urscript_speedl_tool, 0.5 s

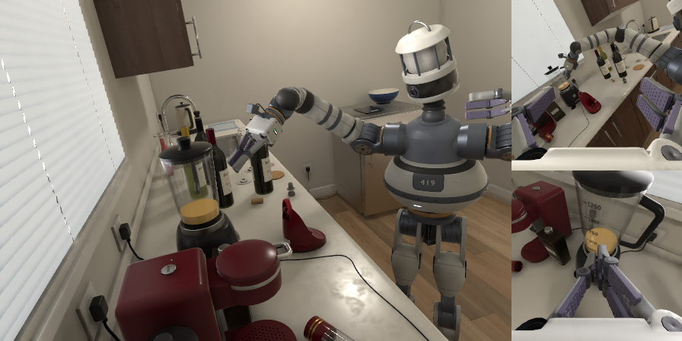R -87 267 789, -67 53 -52, -65 -7 76, 1. L 487 201 792, -89 7 45, 43 43 79, 120. Camera 1451, -5 35 94, 99 15 0

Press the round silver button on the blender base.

speedl(in_tool([-0.180, -0.062, 0.125, 0.11, -0.54, 0.01]), a=5) # right
rq_move(255) # right
speedl(in_tool([0.000, 0.000, 0.000, 0.00, 0.00, 0.00]), a=5) # left
rq_move(0) # left
